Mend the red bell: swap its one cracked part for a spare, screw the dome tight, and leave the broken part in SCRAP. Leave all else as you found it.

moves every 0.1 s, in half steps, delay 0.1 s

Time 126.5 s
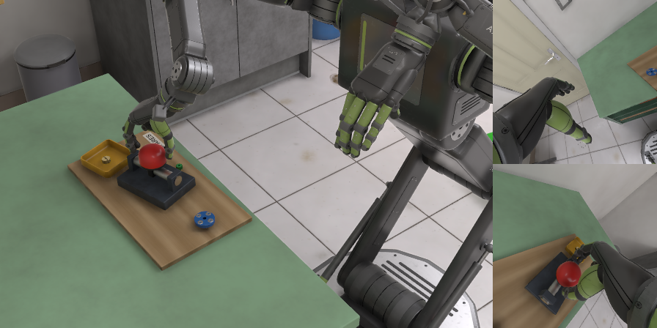C539 R448725542501600500404501529065t515507624i524587626m506587625r490540566l478539560e469649605 L545662472500600500577500564096t515512623i521394624m504394625r487393622l472396602e623642447

R502498502500390500500
R502500502500394500500e515546604
R502500502500396500500
R500504502500410500500
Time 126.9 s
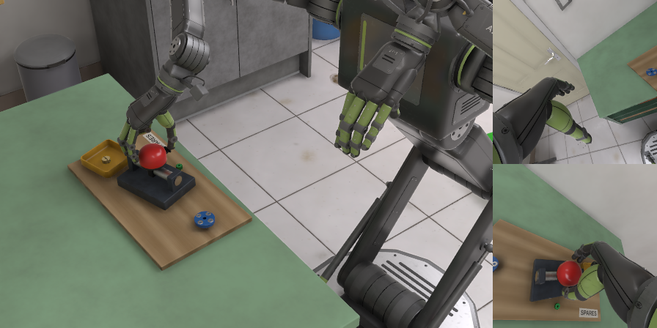C539 R449725542501600501413501451065t515507624i524587626m506587625r490540566l478539560e471654627 L545662472500600500577500564096t515512623i521394624m504394625r487393622l472396602e623642447

R498504500498426500500
R500504500498454500500
hold
hold
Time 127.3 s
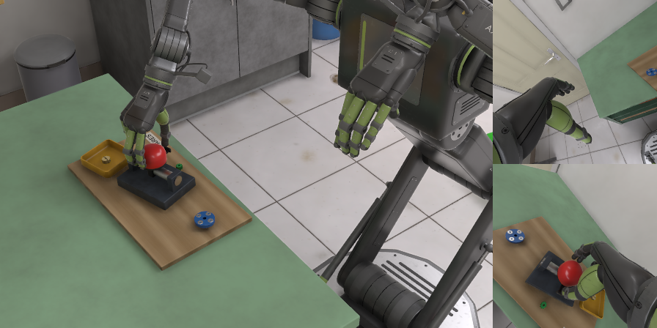C539 R449726542500600500443500418065t515507624i524587626m506587625r490540566l478539560e473659636 L545662472500600500577500564096t515512623i521394624m504394625r487393622l472396602e622642447

R502496502500500500500
hold
R500498500
Rt500504500i500497500m500496500
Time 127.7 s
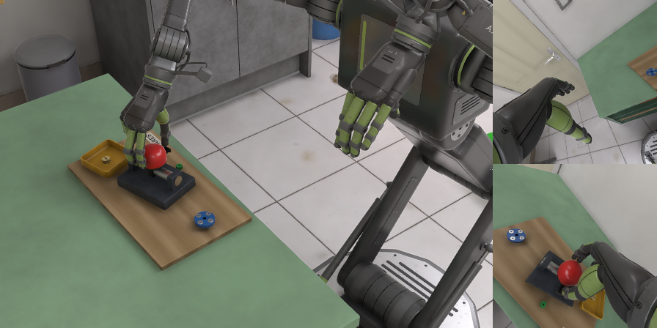C539 R449726543500600500444500417065t515507624i524587626m506587625r490540566l478539560e474659637 L545662472500600500577500564096t515512623i521394624m504394625r487393622l472396602e622642447

R500500500t500505500i500496500m500495500
R500500500500502500500t500505500i500496500m500495500
Rt500504500i500496500m500495500
R502498500500502500500t500504500i500495500m500495500
